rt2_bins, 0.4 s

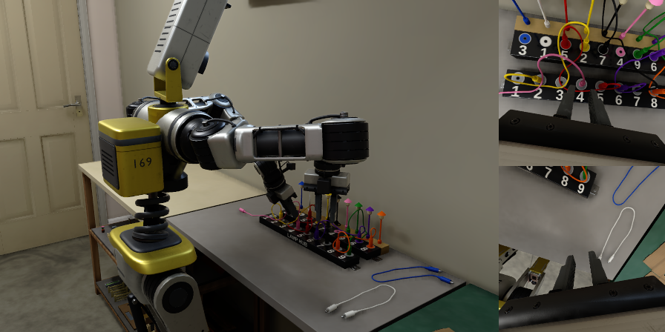R 353 -262 197, 0 0 -100, 58 -81 0, 25. L 475 30 89, 50 -4 -87, -9 -100 -1, 25. Base. Camera -415 -1078 643, 53 81 -27, 84 -55 -1

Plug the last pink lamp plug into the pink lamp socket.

0 128 128 128 128 128 128 198 121 152 147 133 169 90 198 128 128 128
